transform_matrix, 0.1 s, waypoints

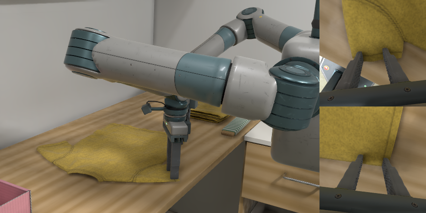R 522 -248 814, 0 0 -100, 11 -99 0, 44. L 426 15 814, 0 0 -100, 63 -78 0, 45. Base. Camera -93 1068 1372, 46 -84 -29, -87 -49 4
right matrix: 0.994 0.112 0.004 0.522 0.112 -0.994 0.002 -0.248 0.005 -0.002 -1.000 0.814; gripper: 0.044
left matrix: 0.777 0.630 0.000 0.426 0.630 -0.777 0.000 0.015 0.000 0.000 -1.000 0.814; gripper: 0.045
base: 0.000 0.000 0.000

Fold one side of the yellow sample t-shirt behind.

right matrix: 0.994 0.112 0.001 0.522 0.112 -0.994 0.003 -0.243 0.001 -0.003 -1.000 0.810; gripper: 0.031
left matrix: 0.776 0.630 -0.001 0.426 0.630 -0.776 0.002 0.015 0.001 -0.002 -1.000 0.813; gripper: 0.030
